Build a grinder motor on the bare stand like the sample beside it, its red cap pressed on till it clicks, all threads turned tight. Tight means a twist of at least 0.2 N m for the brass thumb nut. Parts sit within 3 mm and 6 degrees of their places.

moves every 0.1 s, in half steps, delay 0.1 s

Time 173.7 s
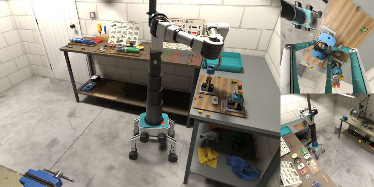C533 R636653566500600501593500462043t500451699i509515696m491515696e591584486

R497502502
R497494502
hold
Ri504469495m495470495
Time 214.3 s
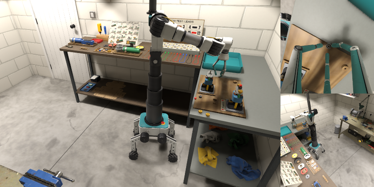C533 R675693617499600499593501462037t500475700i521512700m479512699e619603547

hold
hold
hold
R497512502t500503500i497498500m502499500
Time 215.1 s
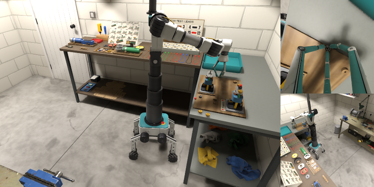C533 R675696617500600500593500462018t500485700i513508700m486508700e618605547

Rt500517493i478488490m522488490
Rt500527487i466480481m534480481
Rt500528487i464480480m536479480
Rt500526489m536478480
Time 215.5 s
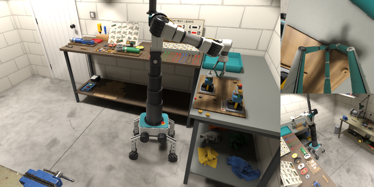C533 R675696617500600500593500462013t500489697i512506699m487509699e618605547

Rt500524490i464482481
Rm535476480
R497494499i463484481
R490480492e502484482
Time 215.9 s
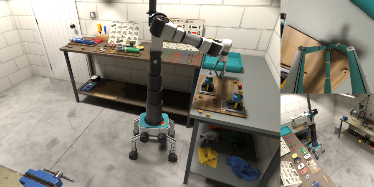C533 R675696617500600500593500462013t500489697i512505699m488510699e618605547

R479458478
R454428451i462485481m534475480
R429404424
R411386403
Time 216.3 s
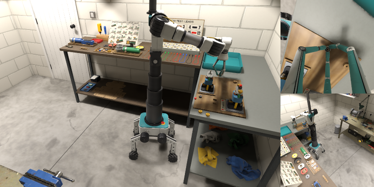C533 R670687610500600500593500462013t500489697i511506699m486508699e617600535

R402380394
R400378391i466483482m538479480e450440361
R400378394t500522491i473479484m544487479e441438369
R400378394t500516492i488470488m537500485e434434376
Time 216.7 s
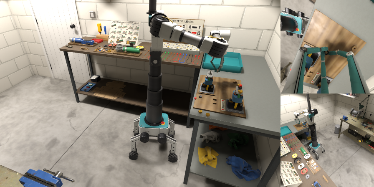C533 R654666591501600500593499462017t500509689i480502686m504485688e609591510

R400384394t500482510i525510514m484514512e424440383
R402404397t500482510i526510514e416448390
R421432415t500483509m486514510e426460412
R450464449t500489504i514503505
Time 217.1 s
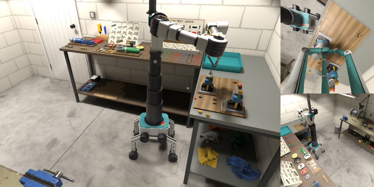C533 R639651575501600500593499462005t500496698i499509697m489493698e600584495

Ri506495501m503509500
hold
Ri503496500
R498498504500500500500
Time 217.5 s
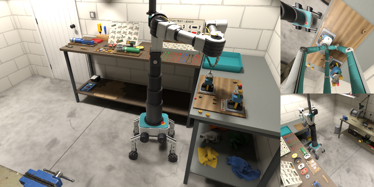C533 R635648570500600500593500462007t500490700i508505700m491505699e595581489

hold
hold
hold
hold
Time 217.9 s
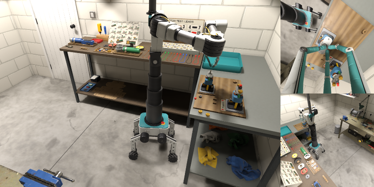C533 R635648570500600500593500462007t500490700i509505699m491505699e594581489

hold
hold
hold
hold
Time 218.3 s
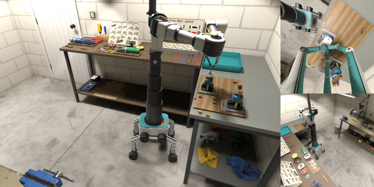C533 R635648570500600500593500462007t500490700i509505699m491505699e594581489

hold
hold
hold
hold
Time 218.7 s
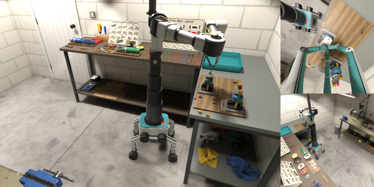C533 R635648570500600500593500462007t500490700i509505699m491505699e594581489

hold
hold
hold
hold
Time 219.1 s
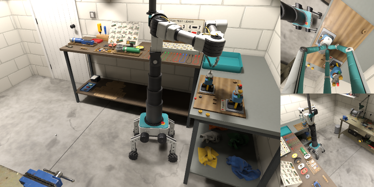C533 R635648570500600500593500462007t500490700i509505699m491505699e594581489

hold
hold
hold
hold
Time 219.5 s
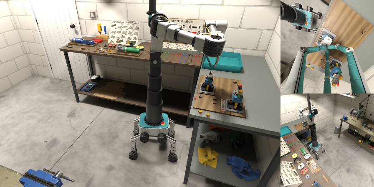C533 R635648570500600500593500462007t500490700i509505699m491505699e594581489

hold
hold
hold
hold
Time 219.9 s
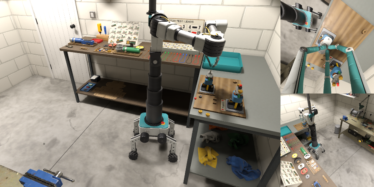C533 R635648570500600500593500462007t500490700i509505699m491505699e594581489

R496480479t500499500i501501500m499500500
R493464452t500493500i506503500m494503500
R488452412t500488500i511506500m489506500
R486456383t500488500i511506500m489507500
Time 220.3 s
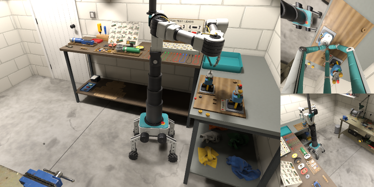C533 R635644564500600500593500462020t500483700i514508699m486508699e589578484

R485470364
R484484358t500497500i503502500
R484494358
R484496362
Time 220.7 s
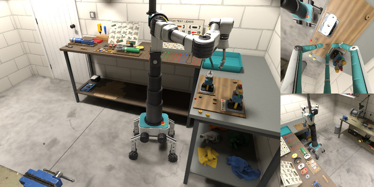C533 R633640540500600501593500462036t500475700i521512700m479513699e571576472

R487498384
R490498411e428486473
R493498449e457488485
Re480496494
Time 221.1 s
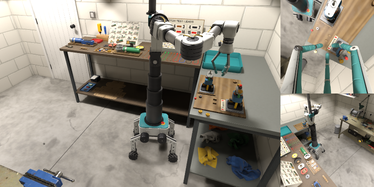C533 R631640523500600501593500462036t500475700i521512700m479513699e559575468

hold
hold
hold
hold
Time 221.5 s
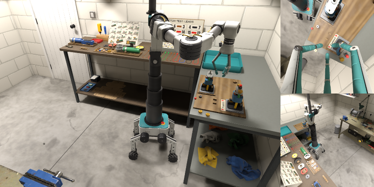C533 R631640521500600500593500462036t500475700i521512700m479513699e558575467

R496496531502484499500
R495496563502466499500
R498498606502440496500
R503498636502422496500e575508527
R509498657504410495500e597504542
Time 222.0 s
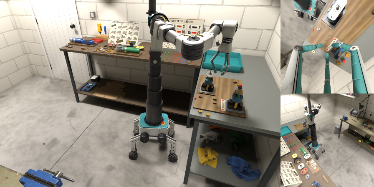C533 R631640532501600501599499484036t500475700i521512700m479513699e566576470

R512496664504406495500
R507498668506406494500
R501498669505406492500
R486498669505406492500
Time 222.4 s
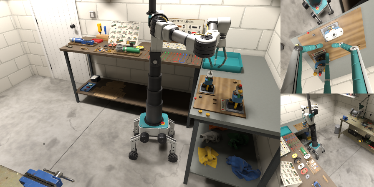C533 R633640560503600504593496538036t500475700i521512700m479513699e586577481

R476498668503404491500e598508584
R464502664502404489500
R458512659502406489500
R462542658502406489500
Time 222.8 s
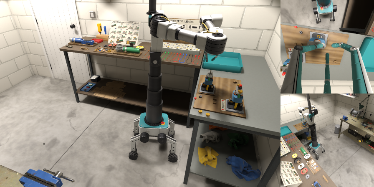C533 R629641588505600508557491581036t500475700i521512700m479513699e603579498

R472574659502406489500
R482606662501406487500
R484620663501406487500e554570627
R484628663502406484500e543568632
